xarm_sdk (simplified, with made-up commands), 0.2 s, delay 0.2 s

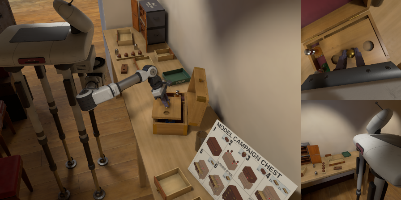R 654 -219 136, 41 -14 -90, -33 -94 0, 23. Base. Camera 528 -1423 1115, 2 79 -62, 100 -5 -3
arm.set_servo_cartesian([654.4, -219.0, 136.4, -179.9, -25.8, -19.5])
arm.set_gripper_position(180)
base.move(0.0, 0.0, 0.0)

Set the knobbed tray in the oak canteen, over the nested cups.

arm.set_servo_cartesian([660.6, -223.8, 135.5, -179.9, -26.3, -19.4])
arm.set_gripper_position(0)
